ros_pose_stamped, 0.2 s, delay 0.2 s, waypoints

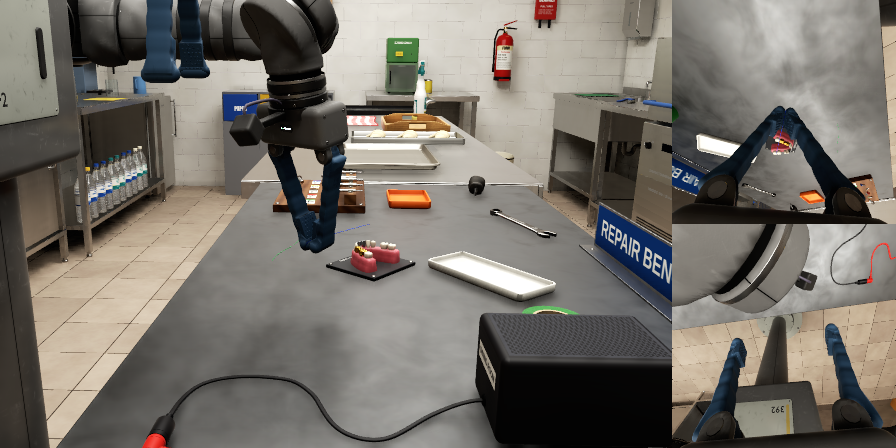R 327 -94 263, 0 0 -100, 5 -100 0, 124. L 465 -40 68, 11 14 -98, -78 63 0, 0. Camera 523 -754 273, -5 97 -25, 100 5 1
right_pose: {position: {x: 0.3268, y: -0.0941, z: 0.2627}, orientation: {x: -1.000, y: -0.023, z: 0.001, w: 0.001}}
right_gripper: {position: 0.1240}
left_pose: {position: {x: 0.4648, y: -0.0401, z: 0.0681}, orientation: {x: -0.430, y: 0.899, z: 0.039, w: 0.078}}
left_gripper: {position: 0.0000}

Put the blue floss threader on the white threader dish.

left_pose: {position: {x: 0.4947, y: -0.0385, z: 0.0681}, orientation: {x: -0.505, y: 0.859, z: 0.023, w: 0.085}}
